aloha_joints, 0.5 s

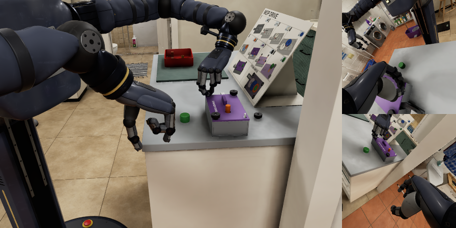R joints 100 54 -95 127 77 -56 32, 452 -107 1006, 0 0 -100, 69 72 0, 27, tips 15 17 124, 15 75 125, 6 43 74, -10 41 66, -21 39 59. L joints 97 63 -104 92 130 -81 -92, 462 295 952, 1 0 -100, 40 91 0, 15, tips 15 -31 124, 23 -60 125, 6 -62 125, -10 -43 56, -22 -42 51. Torso joints 673. Base. Camera 656 -509 1286, -34 83 -45, 93 36 -4
[1.692, 1.103, -1.816, 1.600, 2.273, -1.412, -1.602, 0.16, 0.015, -0.031, 0.124, 0.023, -0.060, 0.125, 0.006, -0.062, 0.125, -0.010, -0.043, 0.056, -0.022, -0.042, 0.051, 1.738, 0.948, -1.665, 2.216, 1.345, -0.976, 0.560, 0.28, 0.015, 0.017, 0.124, 0.015, 0.075, 0.125, 0.006, 0.043, 0.074, -0.010, 0.041, 0.066, -0.021, 0.039, 0.059, 0.673, 0.000, 0.000, 0.000]

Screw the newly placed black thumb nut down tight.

[1.692, 1.150, -1.812, 1.647, 2.258, -1.326, -1.475, 0.20, 0.015, -0.029, 0.124, 0.024, -0.063, 0.125, 0.006, -0.064, 0.125, -0.011, -0.042, 0.056, -0.021, -0.041, 0.052, 1.738, 0.948, -1.665, 2.216, 1.345, -0.977, 0.561, 0.28, 0.015, 0.018, 0.124, 0.015, 0.075, 0.125, 0.006, 0.043, 0.073, -0.010, 0.041, 0.066, -0.021, 0.038, 0.059, 0.673, 0.000, 0.000, 0.000]
